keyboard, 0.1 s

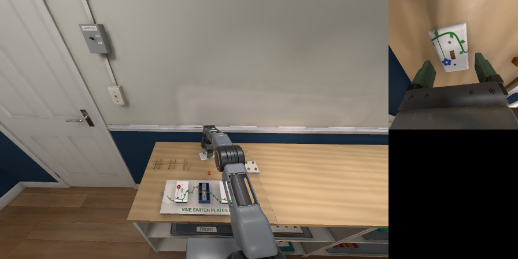R 95 687 650, 0 100 0, 26 0 -96, 84. Base. Camera 730, 0 60 80, 100 0 0

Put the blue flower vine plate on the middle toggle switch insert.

> d2 f9 q1
